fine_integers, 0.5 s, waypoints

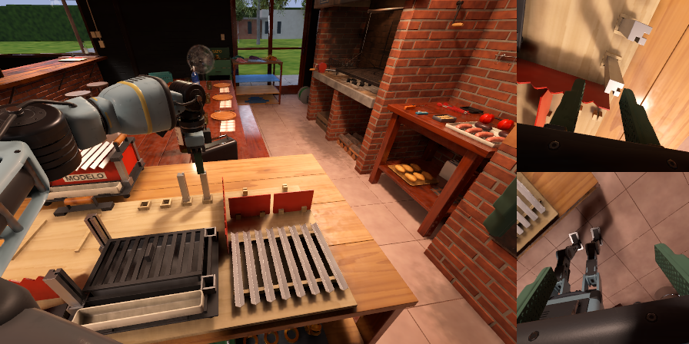R 350 -253 334, 0 0 -100, 0 -100 0, 110. L 580 358 171, -1 -1 -100, 84 55 -1, 40. Base. Head 17 34. Camera 102 26 527, 79 24 -57, 29 -96 0
35021,-25333,33393,31411,7,59,11000,57997,35797,17104,-14914,-27578,147,3988,0,0,0,2945,6004

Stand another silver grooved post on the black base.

35000,-25337,33407,31417,5,57,11000,59410,36080,17020,-16712,-26623,10,3988,-4,9,0,2942,6005
